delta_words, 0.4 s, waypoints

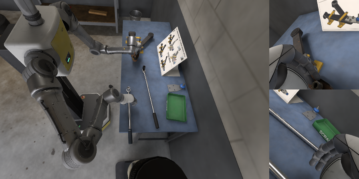R 11 880 388, 0 100 1, 97 0 25, 43, tips 14 21 134, 25 81 135, 7 80 136, -11 81 131. L 92 926 963, -1 100 1, -51 0 -86, 24, tips 15 -31 134, 25 -71 135, 7 -72 135, -11 -44 68. Base. Camera 1025, 6 87 50, 100 -7 0

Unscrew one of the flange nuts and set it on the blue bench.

R away 1 tipaway 0 open 1t500499500m500500500r500500500 L left 1 away 2 tipnear 1 cw 54 close 1t500500500i500500501m500501500r500500504 B500500500
